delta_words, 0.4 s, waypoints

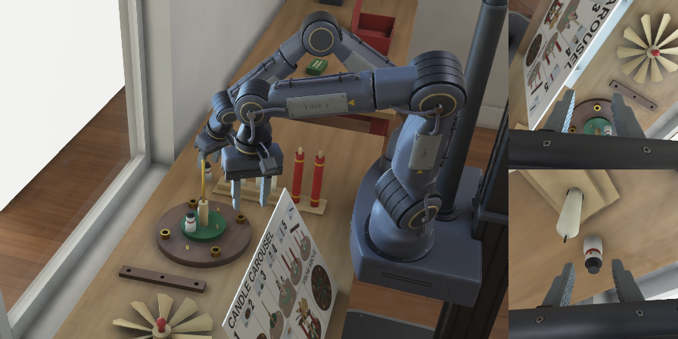R -88 1050 1533, -22 95 24, -72 0 -69, 44. L 26 785 1012, 0 100 0, -97 0 -23, 44. Base. Camera 1873, 2 57 82, 100 -4 0

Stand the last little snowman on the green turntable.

R down 44 tipaway 0 L right 1 B500500500
